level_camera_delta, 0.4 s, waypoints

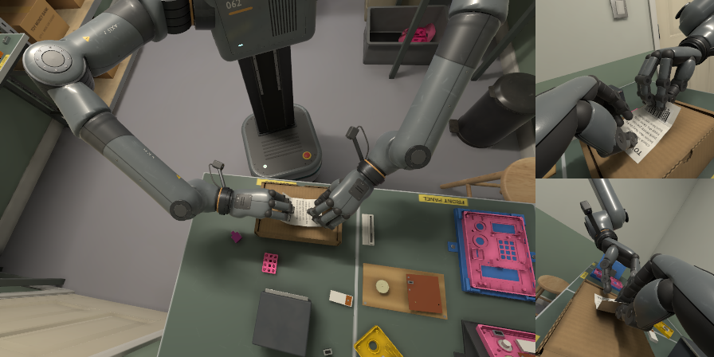R -34 616 168, 65 76 -2, 74 -64 -20, 0, tips 16 38 123, 24 48 124, 6 56 123, -13 54 120. L 43 619 161, -59 81 -9, 40 39 83, 19, tips 17 -29 124, 25 -65 125, 6 -65 125, -14 -65 121. Base. Camera 1523, -12 92 36, 99 13 0

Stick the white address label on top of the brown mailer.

R499503500500501500500t503510497i499493497m500498499r500500501 L485510502500500500500t500500500i500500500m500500500r500500500 B500500500
